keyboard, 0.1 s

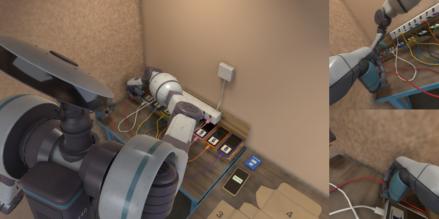R -198 1139 1183, -12 99 -8, -75 -4 66, 0, tips 23 45 133, 27 71 136, 9 55 78. L -316 1096 1009, 21 95 22, -54 31 -79, 0, tips 24 -48 133, 28 -67 135, 9 -54 86. Base. Camera 1177, -1 72 69, 100 1 0

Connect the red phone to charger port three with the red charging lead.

R> w1
